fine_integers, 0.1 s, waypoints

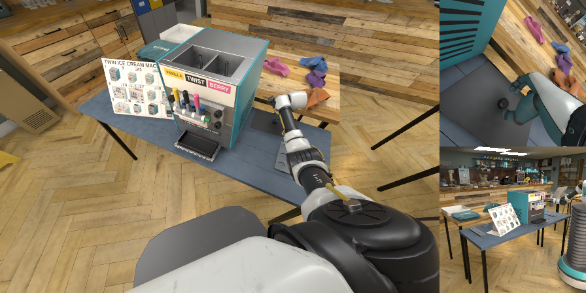R 568 -574 786, 0 -1 -100, 85 -52 0, 44, tips 15 17 124, 23 76 125, 6 76 125, -10 40 66, -21 39 60. Base. Head -20 52. Camera 96 -31 1387, 52 -21 -83, -34 -94 2
56839,-57422,78640,27356,15397,-98,4402,1542,1729,12407,2342,7630,12536,623,7632,12516,-1006,4023,6593,-2113,3921,5963,0,0,0,-3493,9021

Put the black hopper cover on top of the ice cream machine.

56661,-57240,76674,27639,15015,-35,4352,1549,1715,12408,2337,7577,12531,620,7637,12512,-1011,4029,6559,-2081,3926,5970,-16,9,-4,-3597,9010
